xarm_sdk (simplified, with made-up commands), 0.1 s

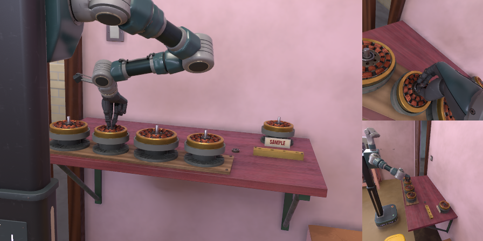R 456 -48 114, 2 2 -100, 100 -9 2, 7, tips 15 34 125, 24 56 125, 6 54 124, -10 42 59, -22 41 53. Base. Camera -906 -456 478, 97 11 -24, 12 -99 4
arm.set_servo_cartesian([456.5, -48.0, 113.5, 179.0, -1.3, 84.7])
arm.set_gripper_position(59)
arm.move_thumb(14.9, 33.7, 124.5)
arm.move_index(23.5, 56.5, 124.7)
arm.move_middle(6.1, 54.2, 124.3)
arm.move_ring(-9.7, 41.8, 58.5)
arm.move_little(-21.8, 40.9, 53.1)
base.move(0.0, 0.0, 0.0)

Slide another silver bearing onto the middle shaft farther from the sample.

arm.set_servo_cartesian([453.1, -48.5, 120.7, 178.9, -1.4, 84.7])
arm.set_gripper_position(26)
arm.move_thumb(15.9, 34.7, 124.5)
arm.move_index(22.5, 55.5, 124.7)
arm.move_middle(5.1, 50.2, 122.2)
arm.move_ring(-9.7, 41.8, 57.5)
arm.move_little(-21.8, 40.9, 52.1)
base.move(0.1, 0.1, 0.0)
